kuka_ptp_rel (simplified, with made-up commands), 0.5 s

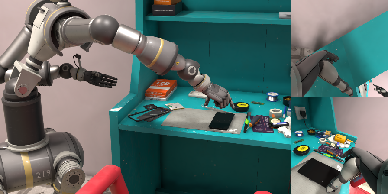R joints 37 104 -35 88 96 -15 53, 630 -606 840, 32 32 -89, 70 -71 0, 60, tips 13 -11 103, 13 88 104, 5 36 65, -8 33 58, -18 33 53. L joints -17 4 -29 144 18 -23 73, 411 -43 828, 37 -93 4, -85 -32 43, 81, tips 13 10 103, 18 -89 104, 3 -89 105, -11 -90 102, -24 -88 86. Torso joints 113. Camera -230 -1834 1407, 39 86 -34, 90 -43 -3

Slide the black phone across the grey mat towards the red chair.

R: PTP_REL {A1 -4.16, A2 -5.13, A3 2.90, A4 -2.19, A5 -9.46, A6 0.66, A7 6.01}
R: SET_little({little_x 0.7, little_y 0.0, little_z -1.5})
